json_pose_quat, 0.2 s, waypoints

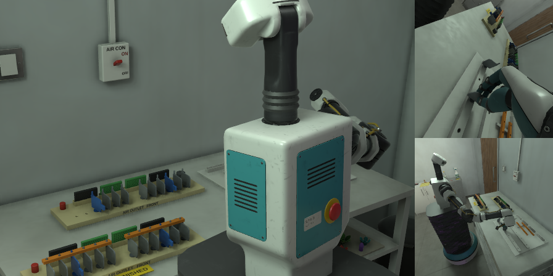R 409 -586 63, 26 1 -96, 15 99 5, 1, tips 15 39 125, 24 55 126, 6 55 126, -10 40 66, -21 38 59. Base. Camera -626 826 822, 66 -66 -35, -70 -71 2
{"arm": {"position": [0.409, -0.586, 0.063], "rotation": [0.132, 0.078, 0.988, 0.017], "gripper": 0.001, "thumb": [0.015, 0.039, 0.125], "index": [0.024, 0.055, 0.126], "middle": [0.006, 0.055, 0.126], "ring": [-0.010, 0.040, 0.066], "little": [-0.021, 0.038, 0.059]}, "base": [0.000, 0.000, 0.000]}

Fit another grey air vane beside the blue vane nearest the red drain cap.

{"arm": {"position": [0.409, -0.586, 0.069], "rotation": [0.132, 0.079, 0.988, 0.016], "gripper": 0.000, "thumb": [0.016, 0.044, 0.123], "index": [0.023, 0.053, 0.125], "middle": [0.006, 0.053, 0.125], "little": [-0.021, 0.039, 0.059]}}
